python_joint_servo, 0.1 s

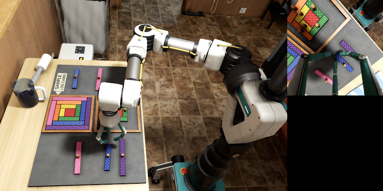R joints 90 30 -87 113 86 -93 -22, 542 -33 68, 0 -1 -100, -25 97 -1, 34, tips 0 -24 199, 20 12 199, -20 12 200. Torso joints 288. Base. Camera 530 456 953, -13 -63 -77, -99 7 11
arm.servo_j([1.569, 0.523, -1.511, 1.968, 1.499, -1.625, -0.378])
arm.gripper.move(0.034)
arm.move_thumb(0.000, -0.024, 0.199)
arm.move_index(0.020, 0.012, 0.199)
arm.move_middle(-0.020, 0.012, 0.200)
torso.move(0.288)
base.move(0.000, 0.000, 0.000)

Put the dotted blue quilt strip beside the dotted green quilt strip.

arm.servo_j([1.561, 0.382, -1.513, 1.869, 1.483, -1.618, -0.407])
arm.move_middle(-0.020, 0.012, 0.199)
